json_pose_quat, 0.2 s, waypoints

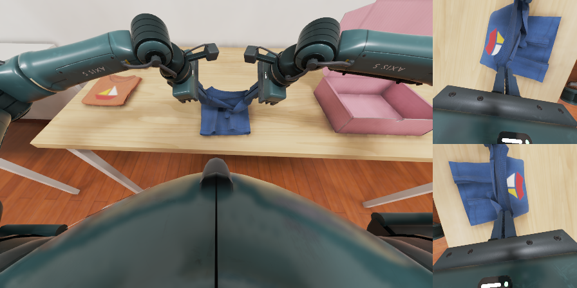R 481 -103 887, 45 34 -82, 88 -1 48, 3. L 486 43 889, 45 -33 -83, -88 -1 -47, 4. Base. Head 0 55. Camera 101 0 1167, 57 0 -82, 0 -100 0
{"right": {"position": [0.481, -0.103, 0.887], "rotation": [0.054, 0.646, 0.703, 0.293], "gripper": 0.003}, "left": {"position": [0.486, 0.043, 0.889], "rotation": [0.056, -0.649, 0.703, -0.285], "gripper": 0.004}, "base": [0.000, 0.000, 0.000], "head": [-0.001, 0.959]}

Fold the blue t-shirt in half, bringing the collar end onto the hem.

{"right": {"position": [0.466, -0.103, 0.862], "rotation": [0.099, 0.626, 0.700, 0.330], "gripper": 0.001}, "left": {"position": [0.466, 0.043, 0.864], "rotation": [0.099, -0.630, 0.698, -0.325], "gripper": 0.006}, "head": [0.004, 0.957]}
